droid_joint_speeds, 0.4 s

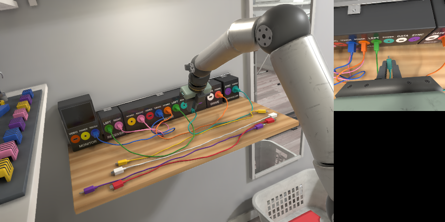R joints 13 25 -5 92 4 33 -2, 654 -188 68, 48 -15 -87, -31 -95 0, 14. Torso joints 460. Base. Camera -17 473 482, 72 -57 -40, -66 -73 -15

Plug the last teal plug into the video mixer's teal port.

[-0.02, 0.05, -0.02, -0.07, -0.01, 0.02, 0.05, 1.00, 0.000, 0.000, 0.000, 0.000]
